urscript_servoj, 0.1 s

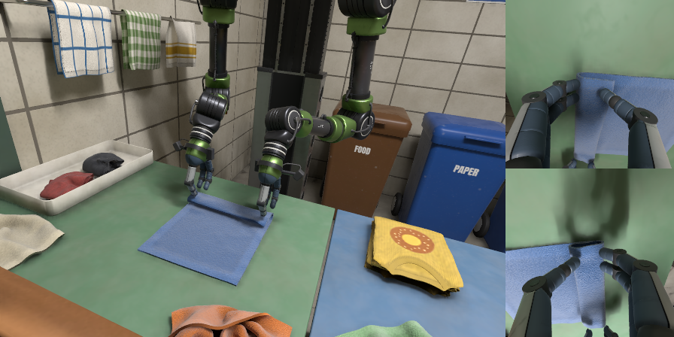R joints -25 -21 124 -17 -67 -154, 370 -119 851, -1 0 -100, -100 0 1, 28, tips 0 -23 146, 12 22 146, -12 22 147. L joints -30 -19 122 -20 -69 -148, 369 93 850, -1 0 -100, 100 0 -1, 28, tips 0 23 145, 12 -22 146, -12 -22 146. Torso joints 656. Base. Camera 1011 264 1273, -86 -29 -43, -36 93 8
servoj([-0.4317, -0.3644, 2.1629, -0.2927, -1.1750, -2.6801]) # right
rq_move(199) # right
set_thumb([0.000, -0.023, 0.146]) # right
set_index([0.012, 0.022, 0.146]) # right
set_middle([-0.012, 0.022, 0.147]) # right
servoj([-0.5291, -0.3331, 2.1368, -0.3520, -1.2087, -2.5882]) # left
rq_move(198) # left
set_thumb([0.000, 0.023, 0.145]) # left
set_index([0.012, -0.022, 0.146]) # left
set_middle([-0.012, -0.022, 0.146]) # left
set_torso([0.656])
set_base([0.000, 0.000, 0.0000])

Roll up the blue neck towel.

servoj([-0.4315, -0.3683, 2.1191, -0.2949, -1.1351, -2.6662]) # right
rq_move(197) # right
set_middle([-0.012, 0.023, 0.147]) # right
servoj([-0.5288, -0.3374, 2.0934, -0.3548, -1.1697, -2.5725]) # left
rq_move(197) # left
set_index([0.012, -0.023, 0.146]) # left
set_middle([-0.012, -0.023, 0.146]) # left
